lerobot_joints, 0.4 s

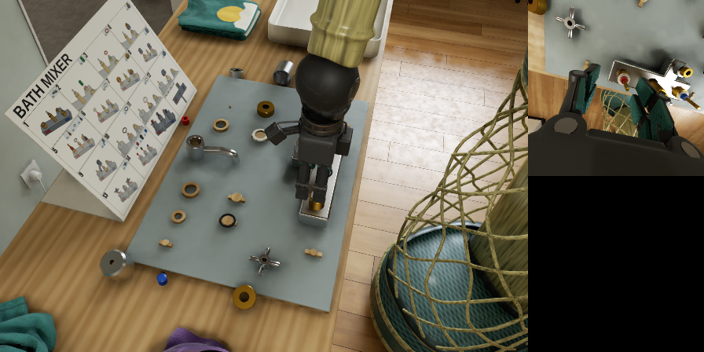R joints 132 -13 18 114 -21 -22 72, 610 -4 159, -4 -6 -100, -51 -86 7, 58. Torso joints 815. Camera 845 461 797, -18 -60 -78, -96 29 0
{"j1.pos": 132.0, "j2.pos": -12.8, "j3.pos": 18.4, "j4.pos": 113.6, "j5.pos": -20.9, "j6.pos": -21.8, "j7.pos": 72.1, "grip.pos": 52, "t1.pos": 815.2}

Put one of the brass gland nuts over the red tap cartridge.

{"j1.pos": 122.2, "j2.pos": -14.8, "j3.pos": 21.3, "j4.pos": 95.3, "j5.pos": -26.7, "j6.pos": -39.8, "j7.pos": 74.8, "grip.pos": 52, "t1.pos": 815.5}
